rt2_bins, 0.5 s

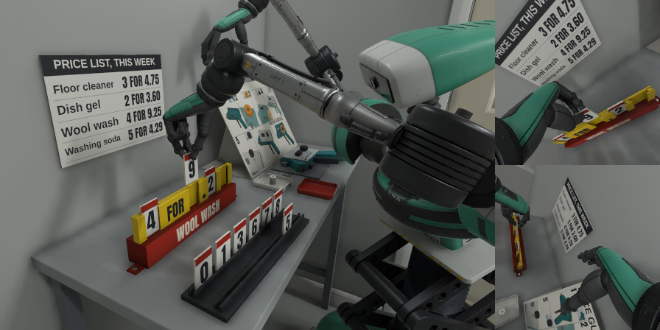R 474 -362 1146, 0 0 -100, 100 0 0, 96, tips 15 -12 123, 21 106 124, 4 106 125, -13 107 122, -28 104 102. L 620 -113 974, 5 -4 -100, -72 69 -6, 0, tips 15 -39 124, 24 -52 125, 6 -54 125, -10 -43 56, -22 -42 51. Base. Camera 695 504 1178, -29 -89 -35, -95 30 2

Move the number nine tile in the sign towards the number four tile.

0 128 128 128 128 128 128 0 128 128 128 128 128 128 128 128 128 128 128 128 128 128 128 128 128 119 127 126 133 255 128 128 128 128 128 128 128 128 128 128 128 128 128 128 128 128 128 128
